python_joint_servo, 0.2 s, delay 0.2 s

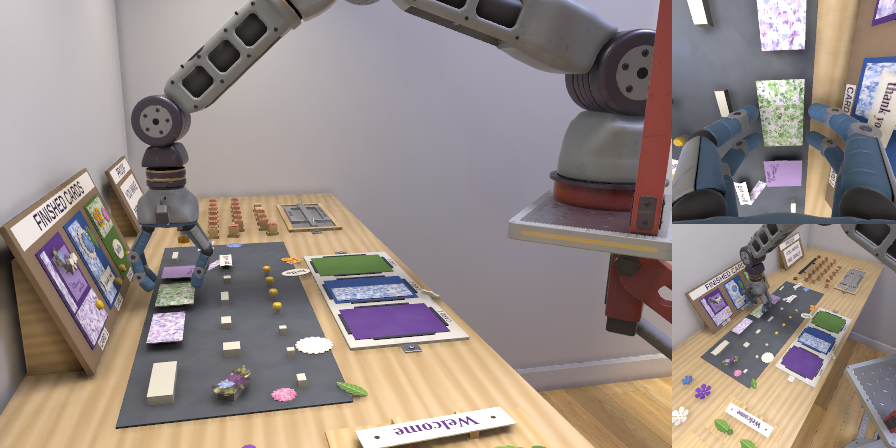R joints -34 63 69 0 48 -8, 823 396 38, 0 0 -100, 74 67 0, 55, tips 18 -36 146, 18 35 146, -18 35 146, -18 -35 147. Torso joints 484. Base. Camera 142 1018 351, 50 -83 -24, -86 -52 0
arm.servo_j([-0.599, 1.107, 1.202, 0.003, 0.834, -0.140])
arm.gripper.move(0.055)
arm.move_thumb(0.018, -0.036, 0.146)
arm.move_index(0.018, 0.035, 0.146)
arm.move_middle(-0.018, 0.035, 0.146)
arm.move_ring(-0.018, -0.035, 0.147)
torso.move(0.484)
base.move(0.000, 0.000, 0.000)

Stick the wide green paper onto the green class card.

arm.servo_j([-0.599, 1.100, 1.202, 0.003, 0.842, -0.140])
arm.move_index(0.018, 0.036, 0.146)
arm.move_middle(-0.018, 0.036, 0.146)
